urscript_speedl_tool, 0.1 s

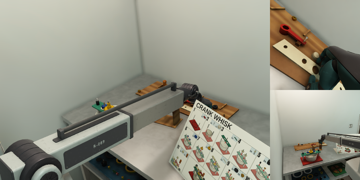R 261 834 1216, 0 100 0, 75 0 66, 21, tips 17 20 106, 17 76 105, 6 36 87, -9 31 78, -19 32 71. Base. Camera 1701, -5 47 88, 99 11 0

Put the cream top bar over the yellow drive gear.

speedl(in_tool([0.001, -0.002, 0.016, 0.00, 0.00, 0.00]), a=5)
rq_move(198)
set_thumb([0.000, 0.000, 0.000])
set_index([0.000, 0.000, 0.000])
set_middle([0.000, 0.000, 0.000])
set_ring([0.000, 0.000, 0.000])
set_little([0.000, 0.000, 0.000])
set_base([0.000, 0.000, 0.00])
